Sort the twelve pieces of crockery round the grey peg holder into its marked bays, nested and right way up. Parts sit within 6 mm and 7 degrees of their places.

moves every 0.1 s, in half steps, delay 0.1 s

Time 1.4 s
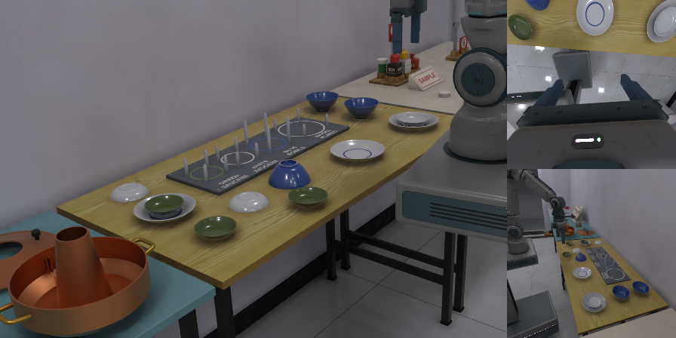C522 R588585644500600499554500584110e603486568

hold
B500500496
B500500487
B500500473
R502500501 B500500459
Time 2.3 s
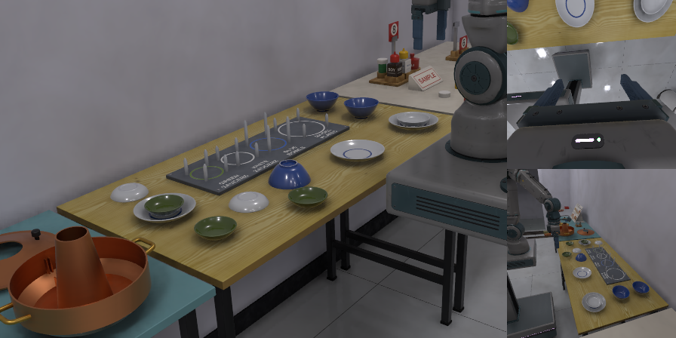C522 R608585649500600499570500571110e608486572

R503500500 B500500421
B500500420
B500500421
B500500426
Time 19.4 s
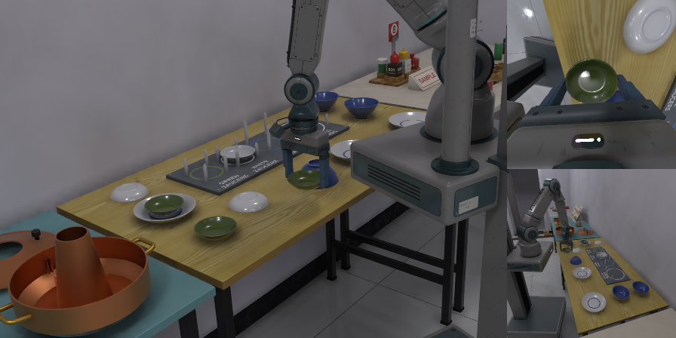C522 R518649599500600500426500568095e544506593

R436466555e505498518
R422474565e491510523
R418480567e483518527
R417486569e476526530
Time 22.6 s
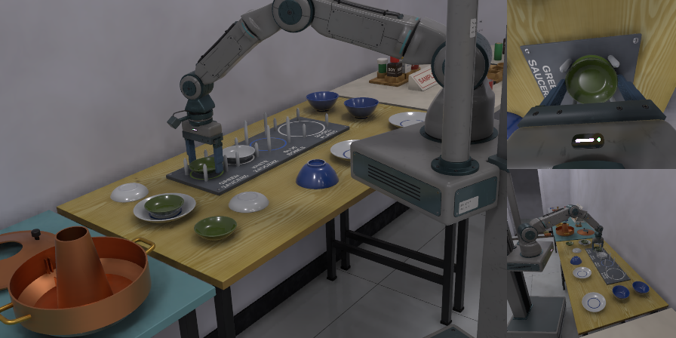C522 R454659652500600500426500567095e520552621

hold
hold
hold
hold
hold
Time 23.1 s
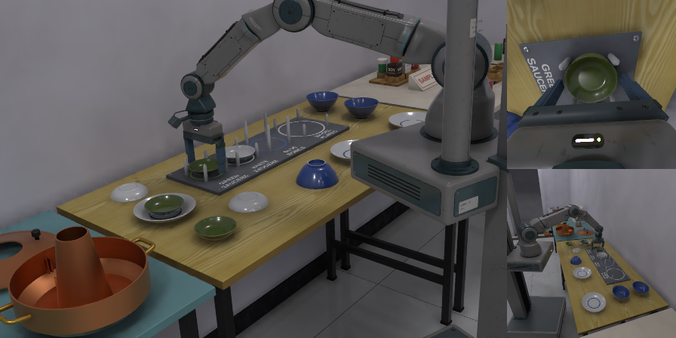C522 R455659653500600500426500567110e520552621

hold
R500474497
R497450493
R488440472
R478450445e496470458
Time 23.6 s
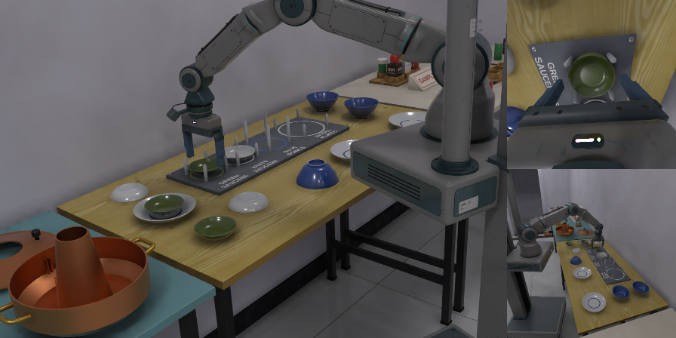C522 R454651650500600500426500567110e521546619

R466470420
R459490402
R456502396
R456502393
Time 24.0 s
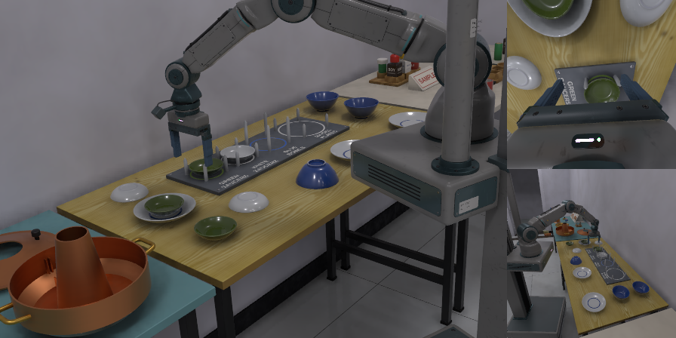C522 R446647631500600500426500567110e518545607

R456502393
R457506394
R458514397
R460518403
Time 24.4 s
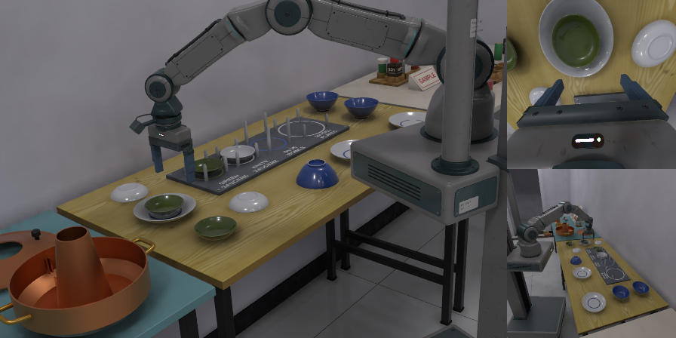C522 R436649609500600500426500567110e513551595

R470526428
R482528456
R491518481
R497506493
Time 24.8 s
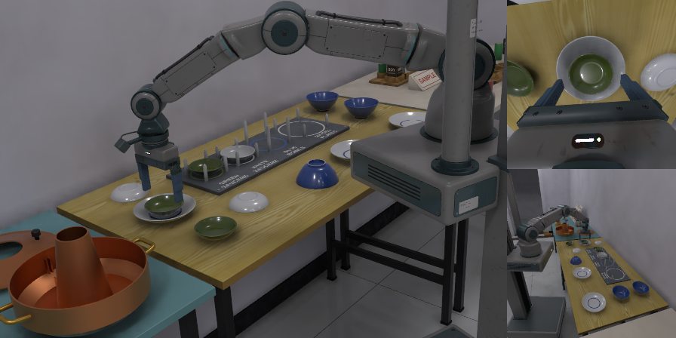C522 R432654598500600500426500567110e511558590

hold
hold
R500514503
R503528502
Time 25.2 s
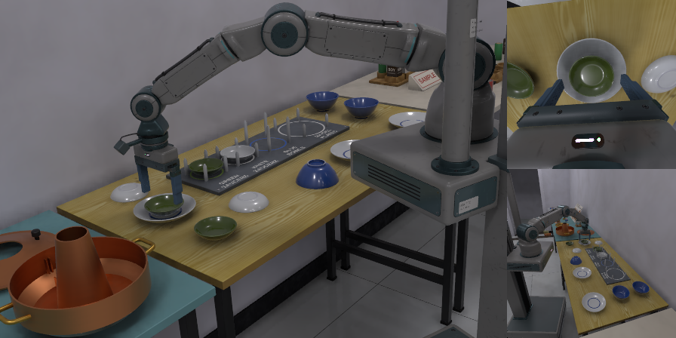C522 R432655598500600500426500567110e511558590

R503534502
R503526502
R502514501
hold
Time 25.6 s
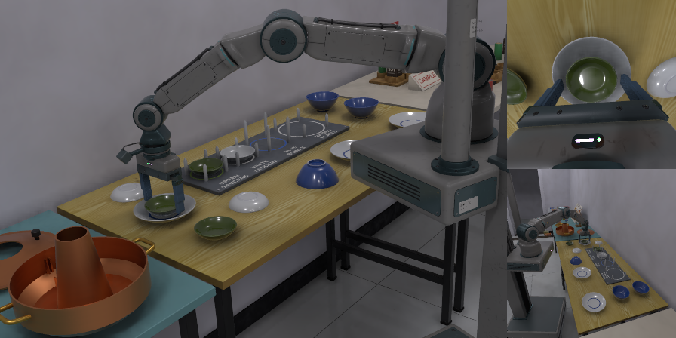C522 R432660598500600500426500567110e510562590

hold
R500500500500500500460
R500500500500502500460
R500500500500502500460
R503500500500500500490
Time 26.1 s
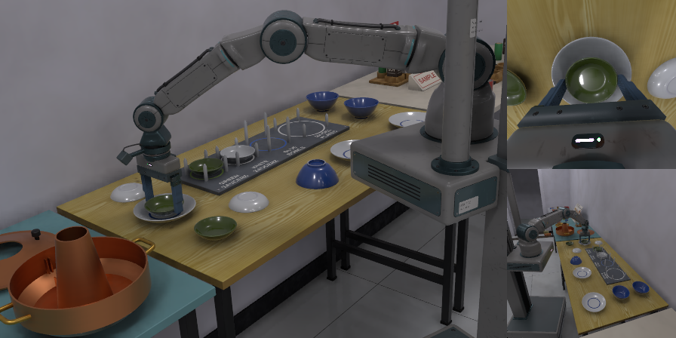C522 R432660598500600500427500568096e510562590

R502496501500498500490
R500476500500500500490
R500454500
R501444498
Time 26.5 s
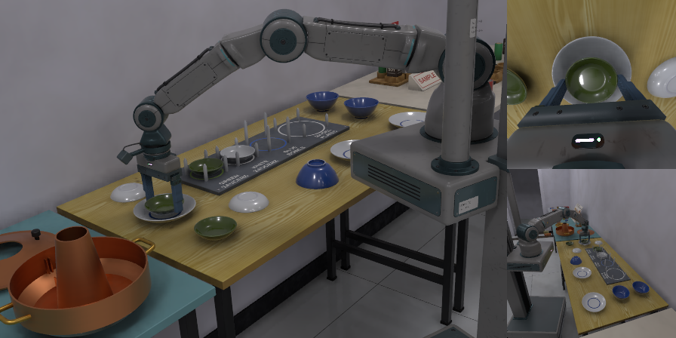C522 R432658598500600500426500568096e511558590

R500448500
R500468500
hold
hold
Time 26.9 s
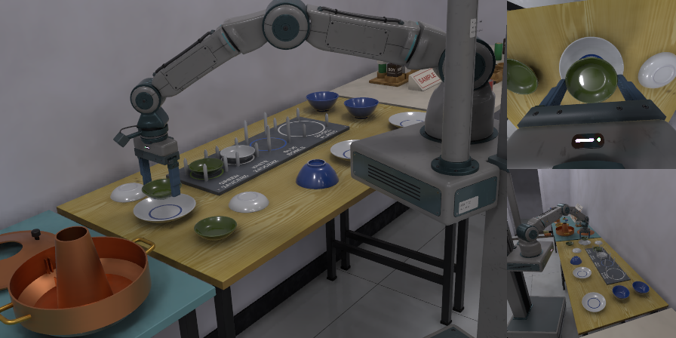C522 R433649598500600500427500568096e512554590

hold
R505484511
R510472527
R522468555e512464521
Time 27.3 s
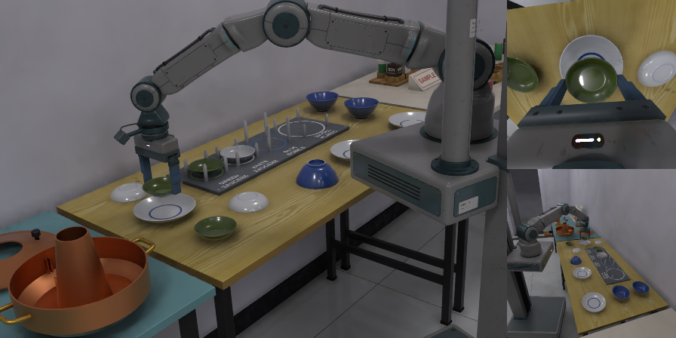C522 R433646601500600500426500568096e513551591

R534474580
R540482597
R540490599
R540496599
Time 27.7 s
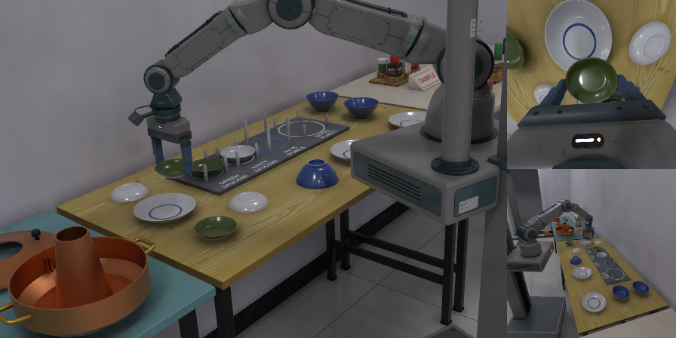C522 R441643619500600500426500568096e517544600

R540498599500498500500
R542500600
R541502598
R539502591
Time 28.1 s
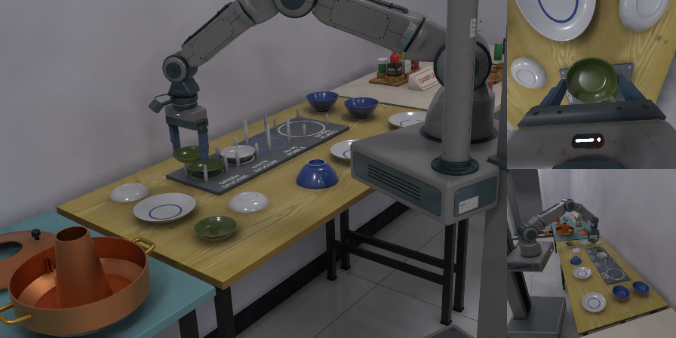C522 R449643640500600500426500567096e521541612

R534508580
R524526556
R512548531
R505552511
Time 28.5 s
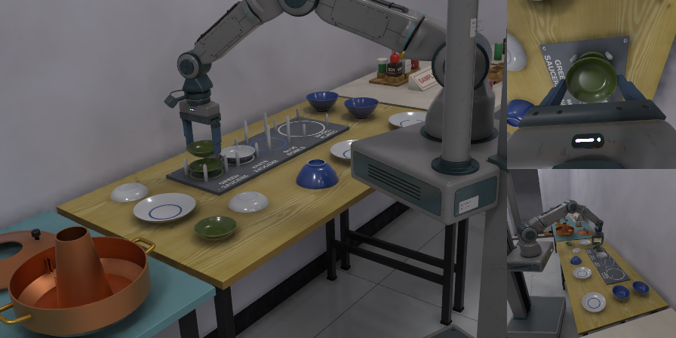C522 R455648652500600500426500567096e522545620

R502546501
R500534500
R500526500
R500512500
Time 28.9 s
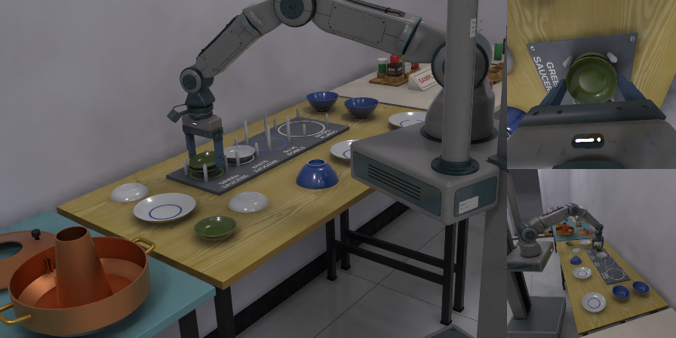C522 R455656652500600500426500567096e521550621

hold
hold
R503502500501500498514
hold
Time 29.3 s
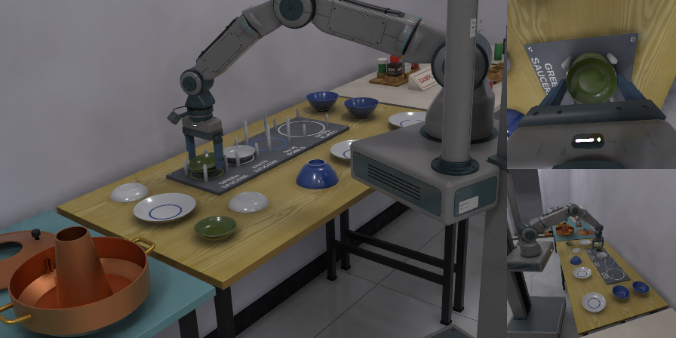C522 R455656652500600500426500567109e521550620

hold
hold
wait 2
R500476500e502486494
R500452493e506468487
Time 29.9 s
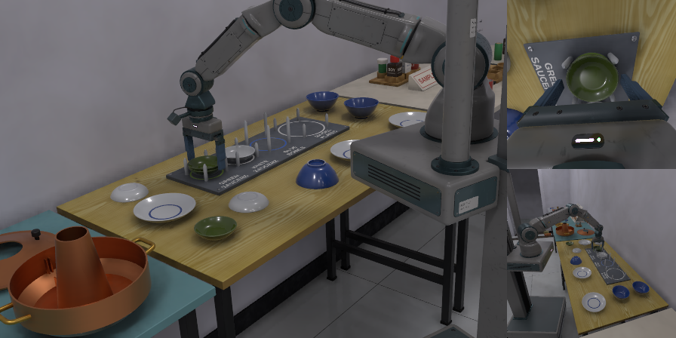C522 R455655653501600500426500567110e521549620

R502448462e511450471
R509462428e507446456
R512482400e504448442
R514494387e502456438
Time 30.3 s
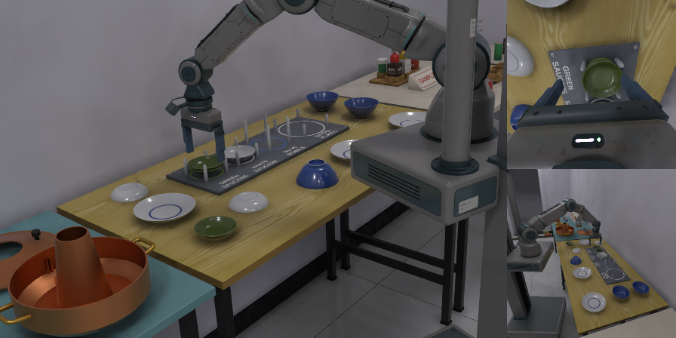C522 R456647639500600501426500567110e522538611

R514502383e502464438
R514502383e503468436
R513502384e503474433
R513502384e503478433
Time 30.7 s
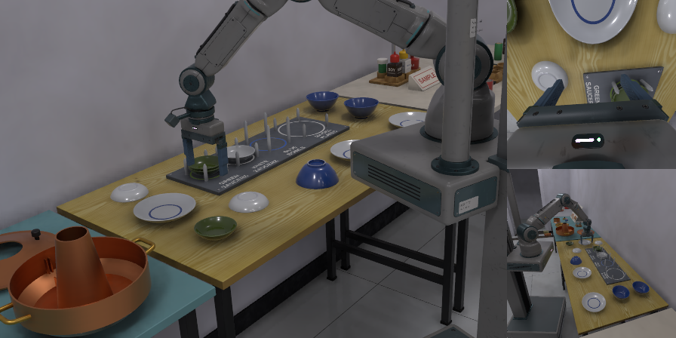C522 R459648615500600501426500567110e523531598

R513502384e505480435
R516502384e506484436
R516504384e506488436
R515508386497502500500e505494435
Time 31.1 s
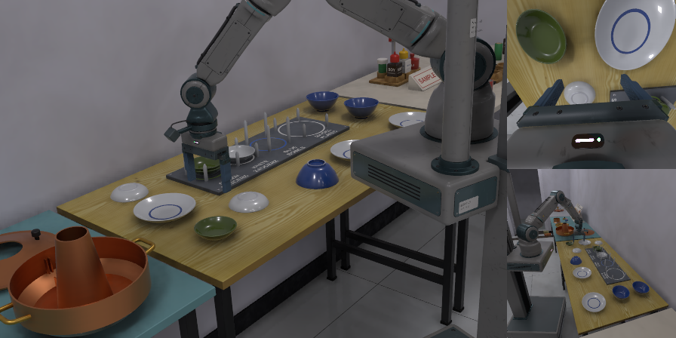C522 R462648590500600501426500567110e524528584

R514514387e502502435
R512520396500500500500
R509528421
R506530450
